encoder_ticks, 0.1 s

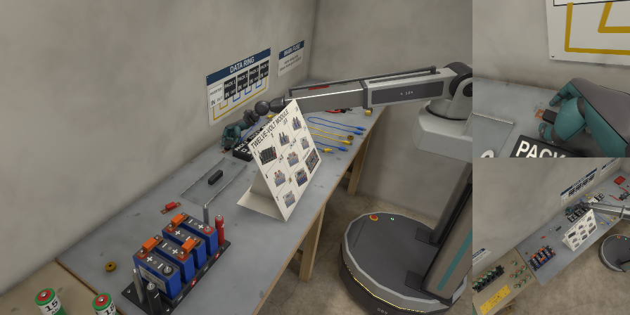R joints -25 78 295 20 -34 31, 838 454 27, -6 62 -78, 99 -5 -11, 21, tips 15 20 122, 15 75 123, 7 37 87, -8 31 78, -18 32 70. Torso joints 698. Base. Camera 132 1449 762, 46 -70 -55, -83 -55 0
1762,2936,295,2270,1657,2405,21,15,20,122,15,75,123,7,37,87,-8,31,78,-18,32,70,698,0,0,2048

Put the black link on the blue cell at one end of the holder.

1762,2926,298,2274,1668,2401,21,15,19,122,15,75,123,6,37,87,-8,31,77,-18,32,70,698,0,0,2048
